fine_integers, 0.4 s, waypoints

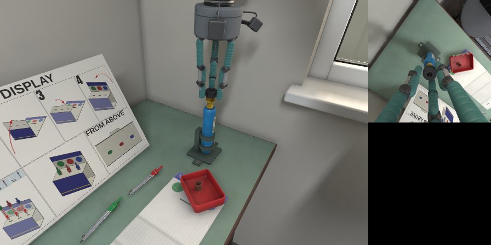R 554 -225 991, 0 0 -100, -100 10 0, 35. Base. Camera 323 268 1258, 44 -70 -56, -84 -54 2
55425,-22540,99056,21105,-23263,-23,3471,0,0,0

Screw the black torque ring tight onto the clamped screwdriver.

55440,-22541,99042,21385,-23003,6,1772,0,3,0
